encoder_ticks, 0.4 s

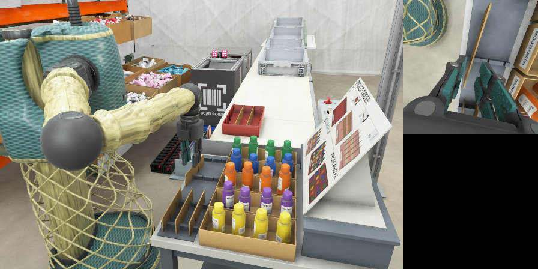R joints 95 72 78 140 -94 -84 1, 477 -276 90, 0 0 -100, 92 -39 0, 26. Torso joints 569. Base. Camera 522 -1269 631, -1 91 -41, 100 0 -2
3129,2867,2940,3641,976,1088,2061,26,569,0,0,2048

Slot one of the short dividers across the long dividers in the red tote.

3105,2863,2909,3635,932,1117,2064,26,569,0,0,2048
